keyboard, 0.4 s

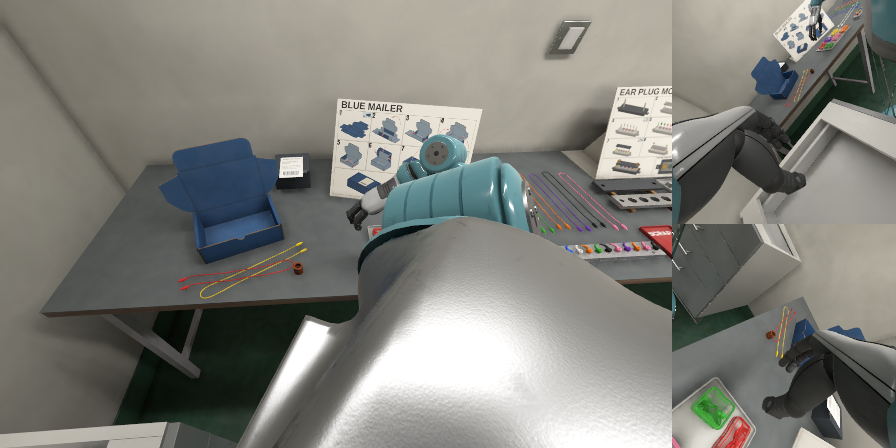R 86 461 443, -5 97 25, -98 0 -20, 52, tips 15 14 124, 21 80 126, 4 81 125. L -467 298 -130, 2 100 -1, -16 0 -99, 52, tips 15 -13 125, 21 -80 125, 4 -80 125. Base. Head -67 47. Camera 1396, 0 73 69, 100 0 0

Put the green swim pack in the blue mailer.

R> d37 f55 w1 i1 e1
